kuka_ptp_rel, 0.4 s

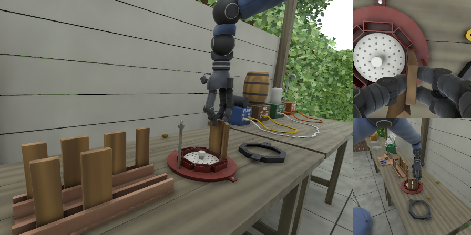R joints 7 119 -27 117 -64 15 -125, 451 -731 158, -3 -5 -100, -55 -83 6, 7, tips 0 -16 176, 15 13 178, -15 14 177. Torso joints 641. Base. Camera 409 -43 297, 27 -94 -20, -96 -29 6

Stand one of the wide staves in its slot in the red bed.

PTP_REL {A1 -0.07, A2 -0.10, A3 -0.01, A4 -0.01, A5 0.03, A6 -0.10, A7 0.01}
GRIP(12.3)
SET_thumb({thumb_x 0.0, thumb_y -29.8, thumb_z 13.6})
SET_index({index_x 0.0, index_y 24.0, index_z 10.2})
SET_middle({middle_x 0.0, middle_y 24.1, middle_z 10.2})
